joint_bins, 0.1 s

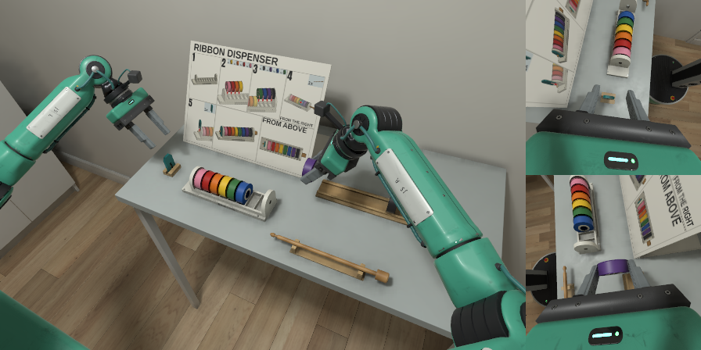R joints 67 30 -62 83 -87 76 -45, 672 -67 113, 0 59 -81, 100 0 1, 54. L joints 47 51 -30 88 -83 97 -64, 613 342 133, 0 -60 -80, -100 0 0, 50. Torso joints 631. Base. Camera 150 -261 695, 58 37 -73, 45 -89 -9

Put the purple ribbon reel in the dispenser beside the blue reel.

128 124 125 135 123 125 139 105 128 128 128 128 128 128 128 117 128 128 128 128
